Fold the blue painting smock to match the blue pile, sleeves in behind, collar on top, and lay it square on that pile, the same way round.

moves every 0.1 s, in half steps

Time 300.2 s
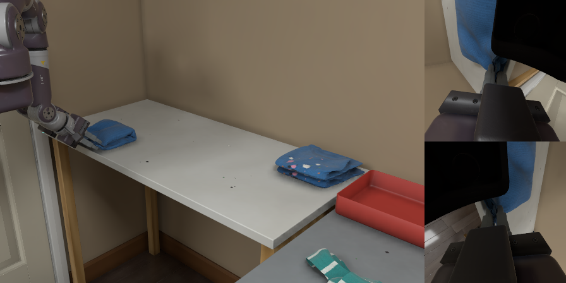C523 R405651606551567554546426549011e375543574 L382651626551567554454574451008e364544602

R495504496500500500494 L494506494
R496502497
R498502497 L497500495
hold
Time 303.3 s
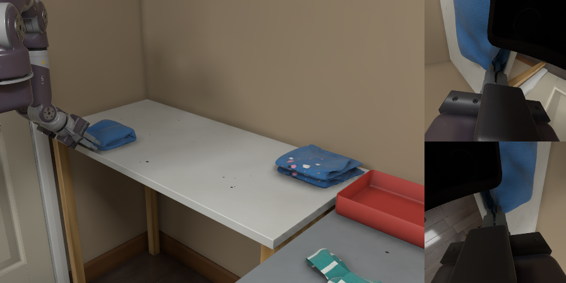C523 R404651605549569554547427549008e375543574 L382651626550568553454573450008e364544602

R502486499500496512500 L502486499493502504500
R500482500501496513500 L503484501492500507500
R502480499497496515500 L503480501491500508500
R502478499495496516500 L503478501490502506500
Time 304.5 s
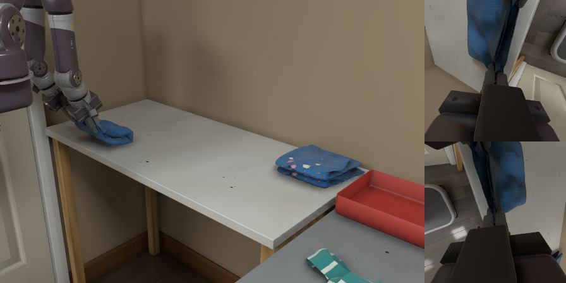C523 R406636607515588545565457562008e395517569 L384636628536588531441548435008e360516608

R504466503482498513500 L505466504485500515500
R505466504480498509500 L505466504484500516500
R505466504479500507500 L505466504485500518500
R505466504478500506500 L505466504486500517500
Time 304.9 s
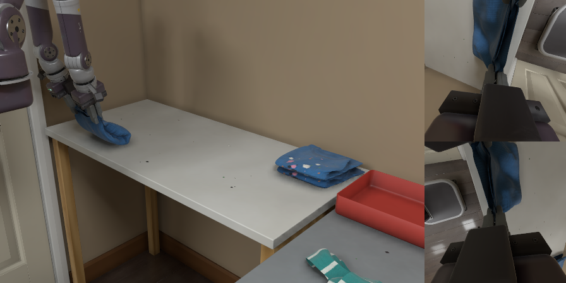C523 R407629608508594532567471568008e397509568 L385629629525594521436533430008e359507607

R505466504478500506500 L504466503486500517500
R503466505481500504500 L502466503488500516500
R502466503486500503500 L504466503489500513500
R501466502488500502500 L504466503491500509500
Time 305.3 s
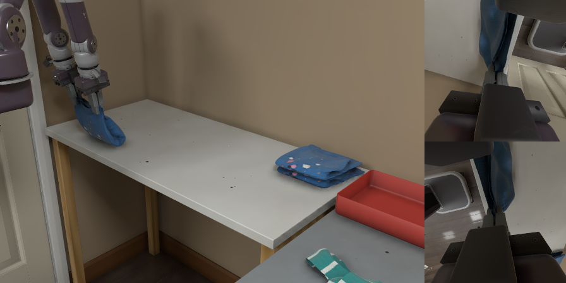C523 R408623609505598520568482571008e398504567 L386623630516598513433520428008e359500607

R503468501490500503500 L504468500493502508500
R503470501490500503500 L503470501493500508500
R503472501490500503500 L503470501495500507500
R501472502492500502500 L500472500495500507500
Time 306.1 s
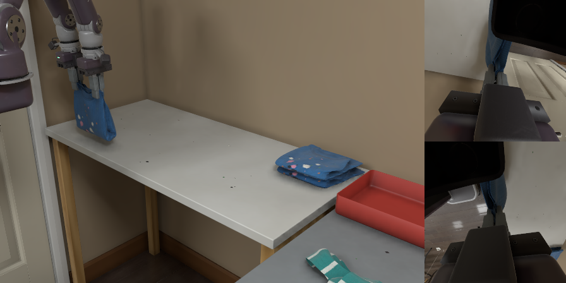C523 R409611610501600506568495573008e398498565 L387611631505600504432506427008e357493605

R500482500494500501500 L502480499496500505500
R499482498494500501500 L499482498496500505500
R499484498 L499484498496500505500
R499486498497500502500 L499486498
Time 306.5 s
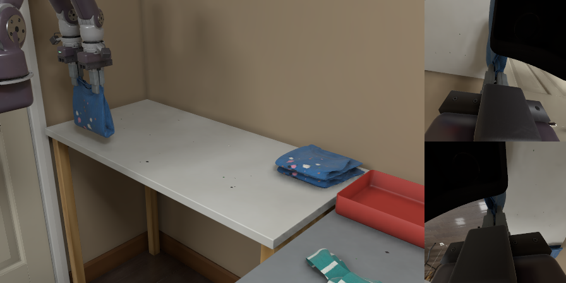C523 R409607611501600502568498573008e398497565 L387607631501600501431501427008e356492605

R499488498497500502500 L499490498498500501500
L499494498498500501500
hold
hold
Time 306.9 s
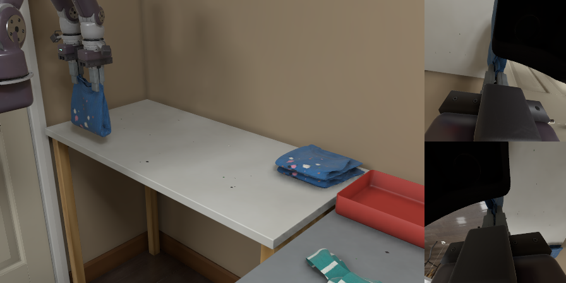C523 R409605611500600500568500573008e398496565 L387605631500600500431500427008e356491605

hold
hold
hold
L498498497
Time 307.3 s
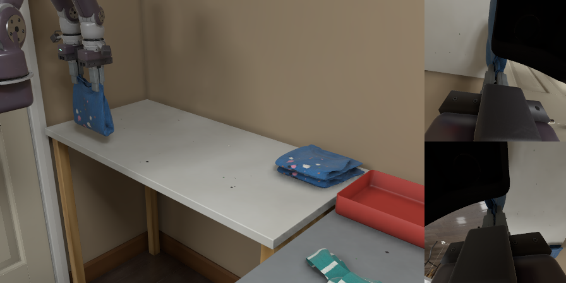C523 R409605611500600500568500573008e398496565 L387606631500600500431500427008e356491605

hold
hold
hold
hold
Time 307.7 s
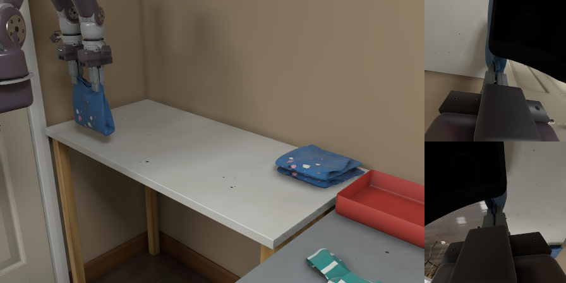C523 R409605611500600500568500573008e398496565 L387606631500600500431500427008e356491605

hold
hold
hold
hold
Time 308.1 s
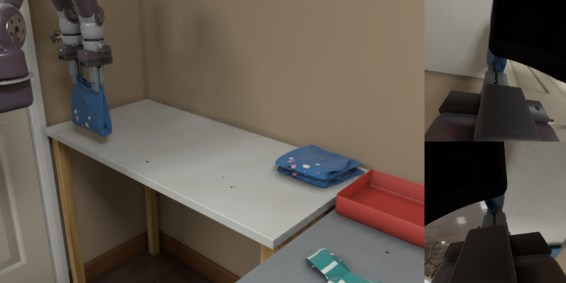C523 R409605611500600500568500573008e398496565 L387606631500600500431500427008e356491605

hold
hold
hold
hold
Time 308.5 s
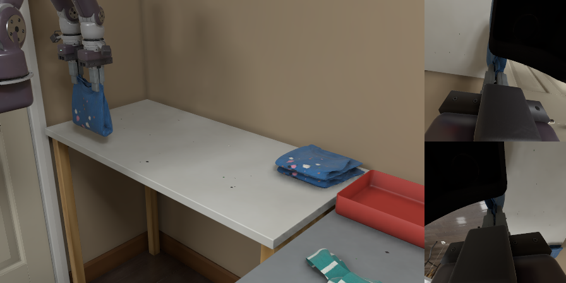C523 R409605611500600500568500573008e398496565 L387606631500600500431500427008e356491605

hold
hold
hold
hold
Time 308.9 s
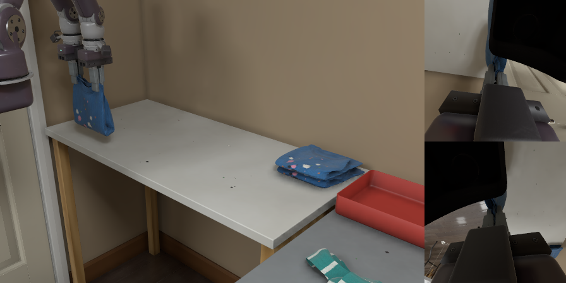C523 R409605611500600500568500573008e398496565 L387606631500600500431500427008e356491605

hold
hold
hold
hold
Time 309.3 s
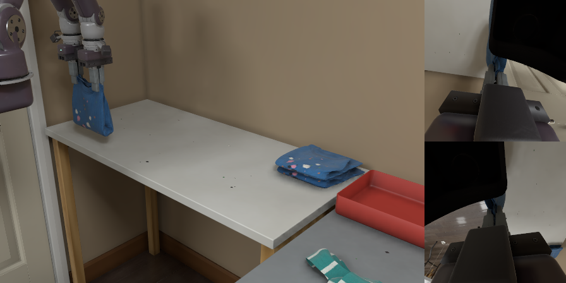C523 R409605611500600500568500573008e398496565 L387606631500600500431500427008e356491605

hold
hold
hold
hold
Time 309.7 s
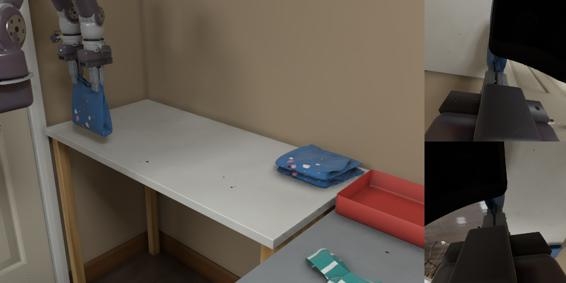C523 R409605611500600500568500573008e398496565 L387606631500600500431500427008e356491605

hold
hold
hold
hold
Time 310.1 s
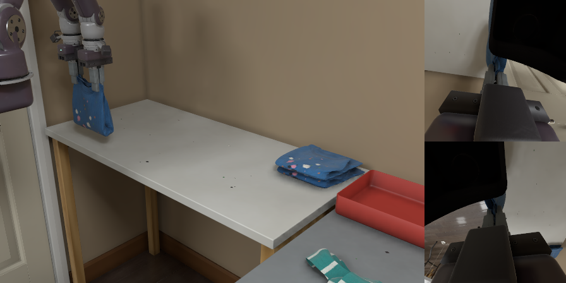C523 R409605611500600500568500573008e398496565 L387606631500600500431500427008e356491605

hold
hold
hold
hold
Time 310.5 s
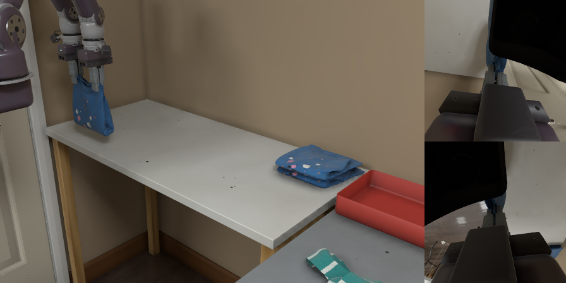C523 R409605611500600500568500573008e398496565 L387606631500600500431500427008e356491605

hold
hold
hold
hold
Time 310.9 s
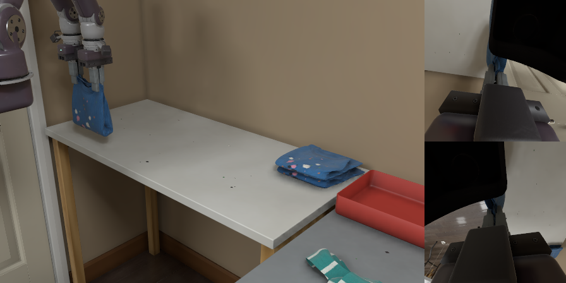C523 R409605611500600500568500573008e398496565 L387606631500600500431500427008e356491605

hold
hold
R504494491 L505494493
R508490486 L508490486
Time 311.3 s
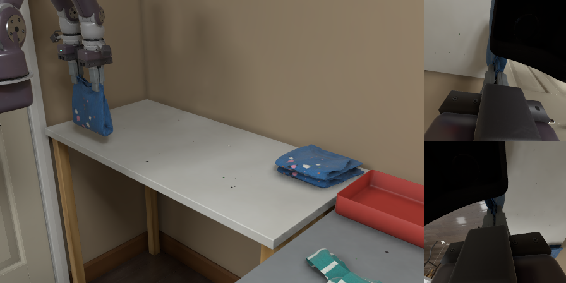C523 R410605610500600500568500573008e398496565 L387605631500600500432500427008e356491605

R513486481 L512484480
R515482478 L515482478
R519478473 L519480473
R522478469 L522478469
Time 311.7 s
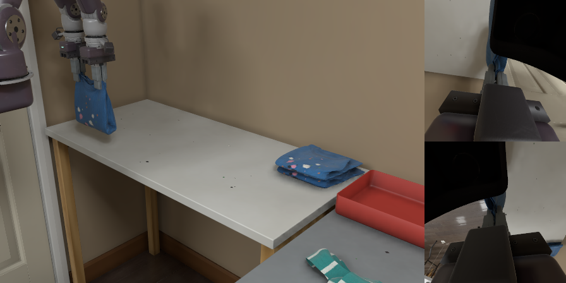C523 R413602606500600500568500573008e400492561 L391602626500600500432500427008e357489601

R524478466 L525476467
R528478464 L528476464
R529478461 L530480460
R531482457 L531484457
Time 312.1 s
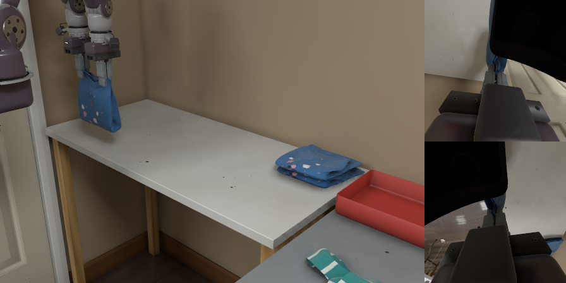C523 R419597598500600501568500573008e402487555 L397597619500600500431500427008e359486596

R534484454 L532484455
R534486451 L534486454
R534488451 L534486451
R534488451 L536486450
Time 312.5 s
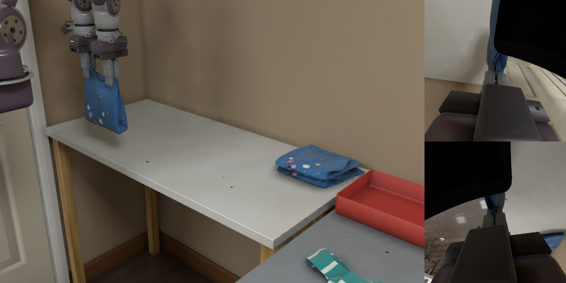C523 R426595589500600501568500573008e406484549 L404595610500600500431500427008e361486590

R535486448 L535488448
R535488448 L535490448
R535490448 L535490448
R533490449 L536490450500500500500
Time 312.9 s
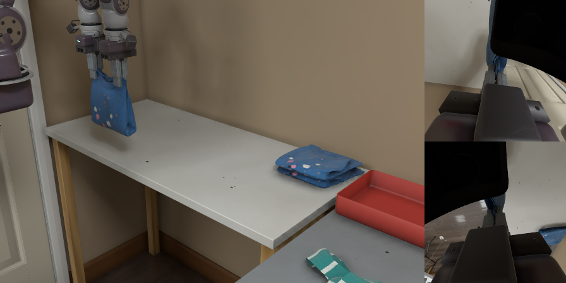C523 R435592577500600501568500573008e410480542 L413592598500600500431500427008e365486584

R533490452 L533490452
R531492453 L533492452
R530494456 L529494454
R529494458 L527494458
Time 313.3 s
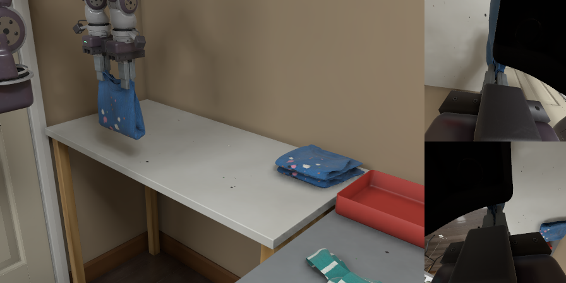C523 R443591567500600500568500573008e413479536 L420591587500600500431500427008e369488578

R524496461 L525494463
R522496465 L523496464
R519496469 L519498469
R517496472 L515498473
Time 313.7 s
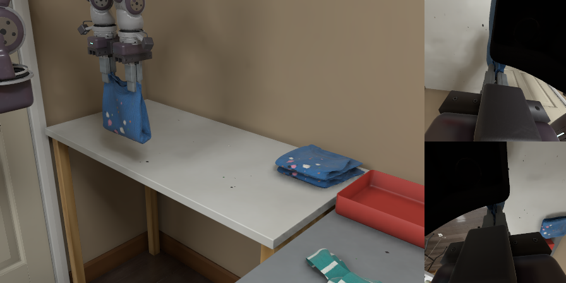C523 R448591559500600500568500573008e415478531 L426591579499600500431500427008e372490574

R512498480 L513496479
R507498484 L509498483
hold
R498498497
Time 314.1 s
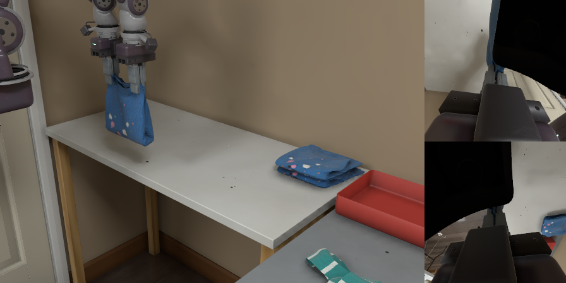C523 R451591555500600500568500573008e417478530 L429591576500600500431500427008e373491572

R497498499 L496498500
hold
hold
hold
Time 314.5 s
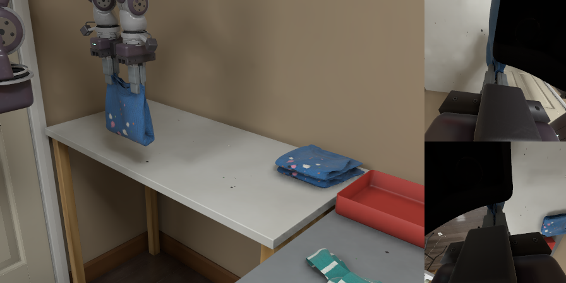C523 R451591555500600500568500573008e417478530 L429591576500600500431500427008e373491573

R497496502
L495498503
hold
R496498500
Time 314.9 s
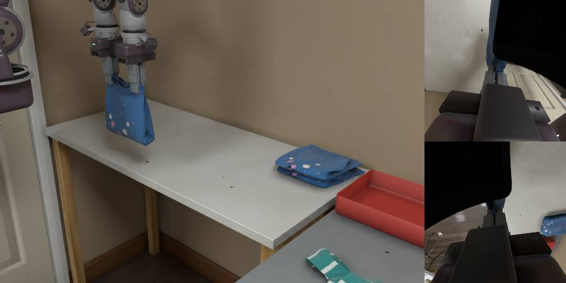C523 R451590555500600500568500573008e417478530 L428591576500600500431500427008e373491573

hold
hold
hold
B501498500
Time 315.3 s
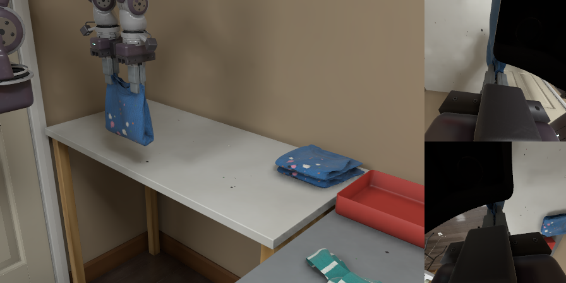C523 R451590555500600500568500573008e416478530 L428591576500600500431500427008e373491573

B505493500
B509486500
B514480500
L505500497 B519473500
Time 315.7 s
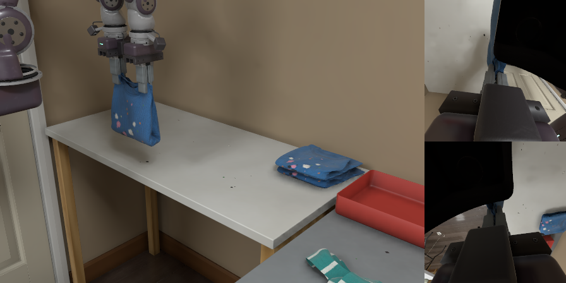C523 R456590554501600500568500573008e423478529 L434590575500600500431500427008e379491572

B523467500
B527461500
B530457500
B533452500
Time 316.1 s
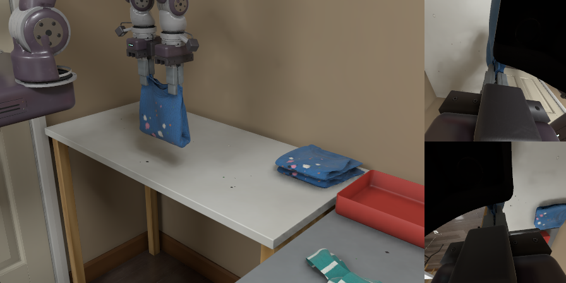C523 R480590551500600500568500573008e443478526 L458590572500600500431500427008e399491569

B535449500
B537446500
B539444500
B540442500
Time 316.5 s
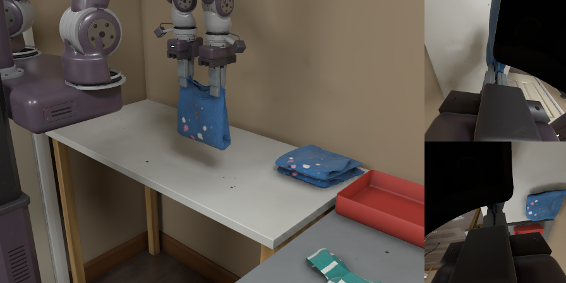C523 R509590546500600500568500573008e471478522 L487591567500600500431500427008e427491564

B540442500
B539443500
B538444500
B537446500
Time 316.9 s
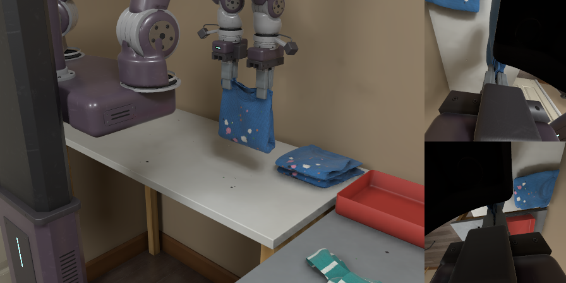C523 R539591541500600500568500573008e501478517 L517591562500600500431500427008e457491560

B536449500
B533453500
B530457500
B526461500
